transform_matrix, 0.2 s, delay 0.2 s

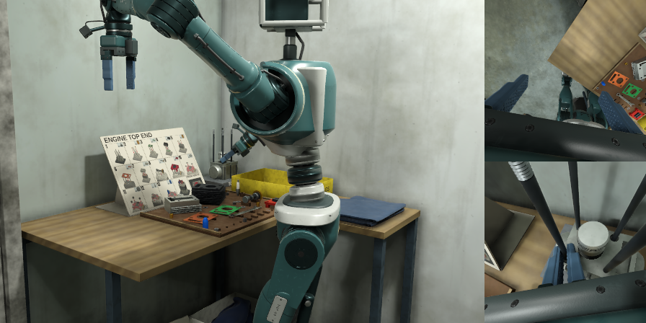R 419 -709 934, 77 9 -64, 13 -99 1, 8. L 431 225 1283, 0 1 -100, 0 -100 -1, 110. Base. Camera -191 1443 1330, 23 -96 -18, -97 -24 2
right matrix: 0.630 0.129 0.766 0.419 0.090 -0.992 0.093 -0.709 0.771 0.010 -0.636 0.934; gripper: 0.008
left matrix: 1.000 0.001 -0.002 0.431 0.001 -1.000 0.005 0.225 -0.002 -0.005 -1.000 1.283; gripper: 0.110
base: 0.000 0.000 0.000

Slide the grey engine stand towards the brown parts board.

right matrix: 0.622 0.191 0.760 0.423 0.122 -0.982 0.147 -0.657 0.774 0.001 -0.633 0.934; gripper: 0.000
left matrix: 1.000 0.001 -0.002 0.430 0.001 -1.000 0.005 0.226 -0.002 -0.005 -1.000 1.284
